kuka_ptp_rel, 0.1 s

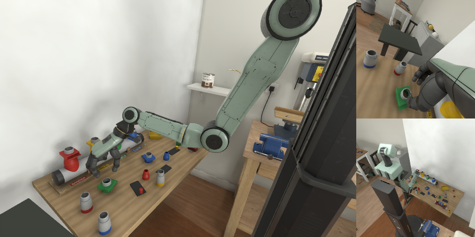R joints -8 11 86 27 -72 -49, 593 174 102, 0 0 -100, 59 81 0, 47, tips 20 23 148, 30 89 150, 8 89 150, -14 48 79. Torso joints 799. Base. Camera 120 588 610, 35 -85 -38, -90 -41 10

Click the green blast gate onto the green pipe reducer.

PTP_REL {A1 0.03, A2 0.03, A3 -0.11, A4 0.05, A5 -0.02, A6 -0.18}
